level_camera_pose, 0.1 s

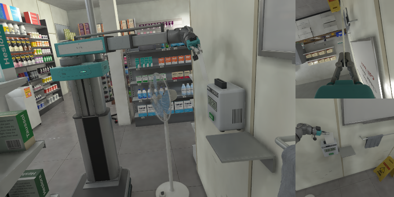R 226 58 911, 8 40 -91, 98 -20 0, 0. Camera 1436, -3 27 96, 99 11 0
R556515478508540409598480500000

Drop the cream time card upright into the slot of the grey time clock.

R557515482504541409600492500000
